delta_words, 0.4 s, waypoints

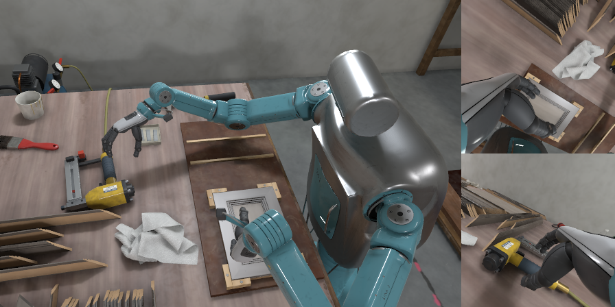R -272 875 866, -12 89 -44, -90 -29 -33, 66, tips 15 6 124, 21 87 125, 4 87 125. L 81 769 530, -4 44 90, 10 -89 44, 73, tips 15 -3 124, 21 -91 125, 4 -91 125. Base. Camera 1784, 5 70 71, 100 -8 0

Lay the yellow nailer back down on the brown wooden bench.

R right 56 up 60 away 12 tipaway 6 cw 2 close 1t500500500i500500500m500500500 L right 0 close 1t500500500i500500500m500500500 B500500500
